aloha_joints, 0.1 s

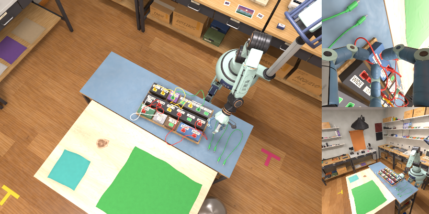R joints -11 11 128 58 -16 -2, 512 48 122, 67 -9 -74, 45 -74 49, 24, tips 0 -20 133, 17 10 132, -17 10 132. Torso joints 255. Base. Camera 1089 -24 1626, -34 -18 -92, -51 86 2
[-0.191, 0.194, 2.226, 1.018, -0.276, -0.036, 0.17, 0.000, -0.020, 0.133, 0.017, 0.010, 0.132, -0.017, 0.010, 0.132, 0.255, 0.000, 0.000, 0.000]

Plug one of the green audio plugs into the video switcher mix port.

[-0.231, 0.273, 2.144, 1.281, -0.288, -0.105, 0.17, 0.000, -0.020, 0.133, 0.018, 0.010, 0.133, -0.017, 0.010, 0.132, 0.255, 0.000, 0.000, 0.000]
